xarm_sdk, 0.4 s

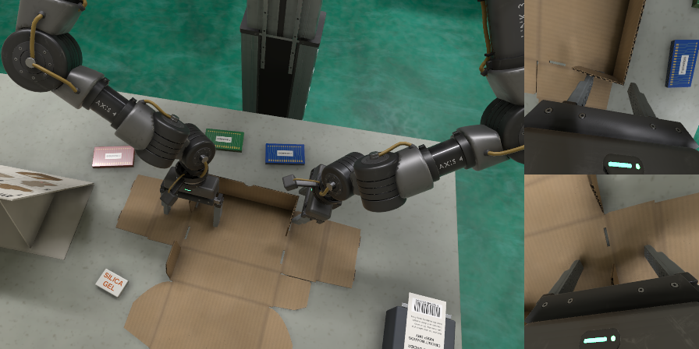R 429 -102 17, 37 -1 -93, -3 -100 0, 110. L 363 143 57, -1 -31 -95, -100 3 0, 62. Base. Camera 721 104 943, -42 -7 -90, -22 98 3
right.set_servo_cartesian([428.5, -101.8, 17.4, -179.9, -21.8, -1.7])
right.set_gripper_position(850)
left.set_servo_cartesian([363.4, 143.4, 56.6, 179.9, -18.0, -91.5])
left.set_gripper_position(480)
base.move(0.0, 0.0, 0.0)

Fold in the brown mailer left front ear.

right.set_servo_cartesian([430.3, -101.9, 5.8, -179.1, -22.2, -1.7])
left.set_servo_cartesian([368.0, 106.2, 56.3, 179.8, -18.0, -91.5])
left.set_gripper_position(219)
base.move(0.1, 0.0, 0.0)
